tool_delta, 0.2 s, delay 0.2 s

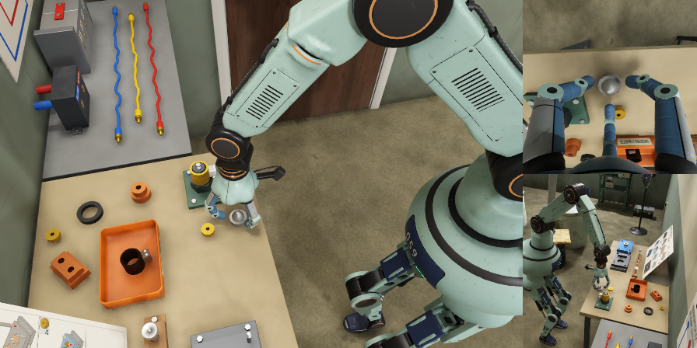R -52 757 484, 0 100 0, -32 0 -95, 53, tips 0 -34 147, 30 17 147, -30 17 146. Base. Camera 794, 0 79 61, 100 0 0

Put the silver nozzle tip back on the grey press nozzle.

R500501521500500500485t500510500i492495500m507496501 B500500500
